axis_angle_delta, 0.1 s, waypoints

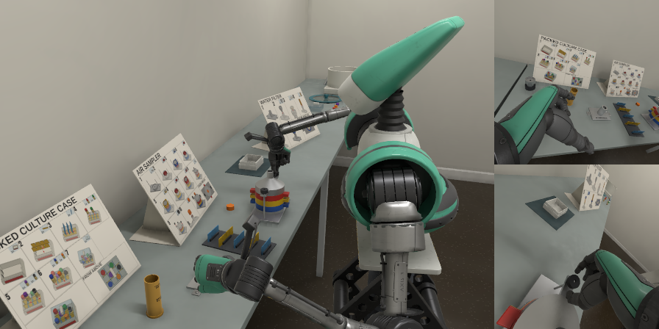R 363 -562 130, -1 0 -100, -9 -100 0, 24, tips 14 20 124, 15 74 125, 6 44 73, -10 40 65, -21 38 58. L 378 284 242, 0 -82 -57, -100 1 -1, 68, tips 15 9 124, 15 -103 125, 6 -44 74, -10 -40 66, -21 -39 60. Base. Camera 154 1136 828, 17 -92 -36, -98 -18 -1

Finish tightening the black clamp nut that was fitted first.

right position: 0.0 0.1 4.1; rotation: -0.37 0.56 0.74 0.6; thumb: -0.1 0.0 0.0; index: 0.0 0.0 0.0; middle: 0.0 0.0 0.1; ring: 0.0 0.0 0.0; little: 0.0 0.1 0.1
left position: 0.0 0.0 0.0; rotation: 0.49 0.87 0.02 0.6; gripper: 6.8; thumb: 0.0 0.0 0.0; index: 0.0 0.0 0.0; middle: 0.0 0.0 0.0; ring: 0.0 0.0 0.0; little: 0.0 0.0 0.0
base: 0.0 0.1 0.0
